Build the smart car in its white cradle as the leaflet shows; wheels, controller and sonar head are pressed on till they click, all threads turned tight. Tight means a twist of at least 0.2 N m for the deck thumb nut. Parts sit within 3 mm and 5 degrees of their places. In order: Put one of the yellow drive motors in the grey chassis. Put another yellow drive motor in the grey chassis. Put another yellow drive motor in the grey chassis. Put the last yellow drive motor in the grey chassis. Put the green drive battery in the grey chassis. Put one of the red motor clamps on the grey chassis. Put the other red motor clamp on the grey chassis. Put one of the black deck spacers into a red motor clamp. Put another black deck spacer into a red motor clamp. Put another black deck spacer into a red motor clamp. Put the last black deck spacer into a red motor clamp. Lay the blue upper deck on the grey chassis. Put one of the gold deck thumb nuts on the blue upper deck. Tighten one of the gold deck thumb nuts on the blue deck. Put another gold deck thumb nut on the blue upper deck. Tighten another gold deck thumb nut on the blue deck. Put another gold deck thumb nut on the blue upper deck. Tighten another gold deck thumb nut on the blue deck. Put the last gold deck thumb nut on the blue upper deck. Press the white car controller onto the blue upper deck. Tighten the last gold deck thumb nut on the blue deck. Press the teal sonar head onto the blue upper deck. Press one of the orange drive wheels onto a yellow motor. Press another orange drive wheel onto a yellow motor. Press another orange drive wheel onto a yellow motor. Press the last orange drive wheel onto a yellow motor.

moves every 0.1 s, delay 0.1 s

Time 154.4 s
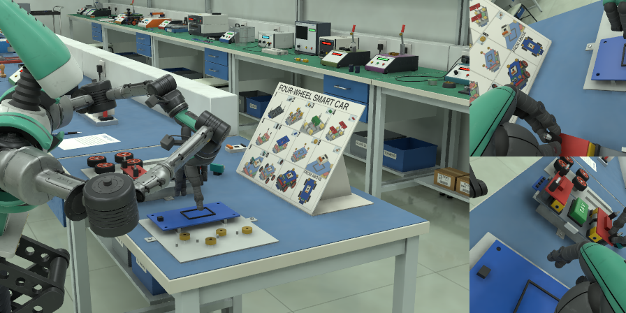C516 R470627625499600499455500589096t515485622i524610623m506608624r490540568l479539560e439599538 L473619681500600495406502534004t515463624i524444626m506444625r490457556l478458551e393588753

Rt499485487i498516486m498513489r496582527l489570532
Rm499510491r499569500l491580498
Rt501497497i500504495r502535489l497549483
Rr502513493l501518486
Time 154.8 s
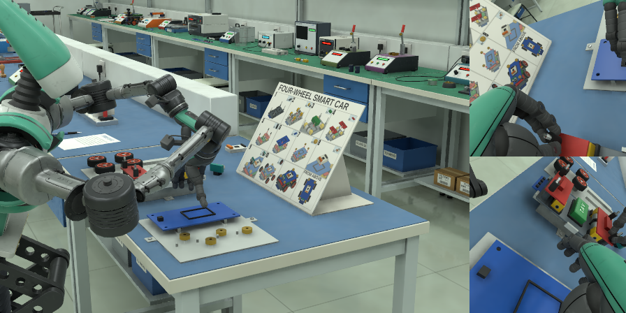C516 R470627625499600499455500589096t514464607i521629608m504627610r486618612l469605601e439599538 L473619681500600495406502534004t515463624i524444626m506444625r490457556l478458551e393588753

Rt500502502i500498502m500499502r501501501l502501500 L500500500t501489497i498509497
R500502500t500507507i500492507m500492507r500493507l502493507 Lt501496499i499504499m500501500
R500506500t500512509i500488510m500488510r500488510l502491509 Lt500501500i500499500m500499500
R500510500t500512508i500487509m500487509r500489508l501496504
